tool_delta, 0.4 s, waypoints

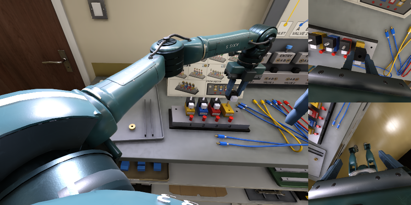R 264 149 101, 0 100 0, 70 0 -72, 110. L 321 308 432, 0 100 0, 100 0 -6, 31. Base. Head 46 40. Camera 1355, 0 64 77, 100 0 0

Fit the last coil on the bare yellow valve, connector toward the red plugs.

R500500499500500500500 L500500505500500500469 B500500500 E499500
